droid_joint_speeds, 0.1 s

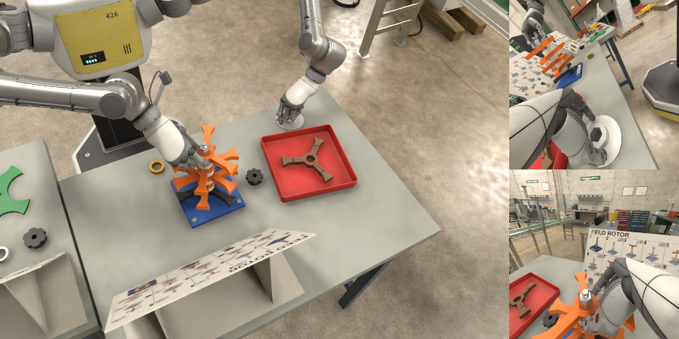R joints 111 45 -92 92 -96 43 -89, 647 91 204, 0 54 -84, 100 0 0, 26, tips 13 17 134, 17 70 135, 7 48 68, -11 47 60. L joints 77 101 -88 110 137 -54 -69, 494 451 22, 0 0 -100, -26 96 0, 36, tips 13 -15 134, 16 -87 136, 7 -47 80, -11 -44 71. Torso joints 554. Base. Camera 1185 -99 997, -47 30 -83, 46 89 6

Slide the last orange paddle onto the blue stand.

[-0.02, -0.01, -0.01, 0.04, -0.08, -0.02, 0.08, 0.90, -0.010, 0.000, 0.000, 0.000, 0.000, 0.000, 0.000, 0.000, 0.000, 0.000, 0.000, 0.000, 0.00, 0.00, 0.00, 0.00, 0.00, 0.00, 0.00, 0.66, 0.000, 0.000, 0.000, 0.000, 0.000, 0.000, 0.000, 0.000, 0.000, 0.000, 0.000, 0.000, 0.000, 0.000, 0.000, 0.00]
